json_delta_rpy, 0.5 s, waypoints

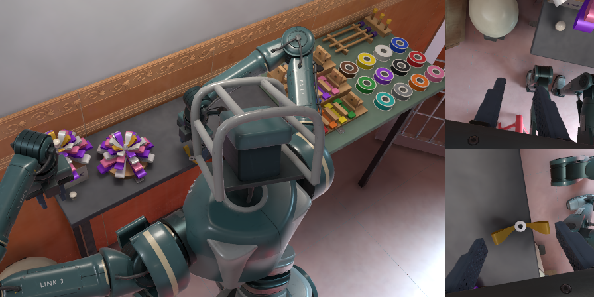R 348 -119 831, 0 0 -100, -100 0 0, 83. L 340 305 949, 1 0 -100, -6 -100 0, 35. Base. Camera -297 422 1943, 42 -44 -79, -61 -78 11

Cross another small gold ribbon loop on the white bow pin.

{"right": {"position": {"x": 0.0, "y": 1.2, "z": -23.7}, "rotation": {"roll": 0.0, "pitch": 0.0, "yaw": -0.1}}, "left": {"position": {"x": -0.1, "y": 0.0, "z": -0.1}}, "base": {"forward": -0.1, "left": 0.0, "turn_left": 0.0}}
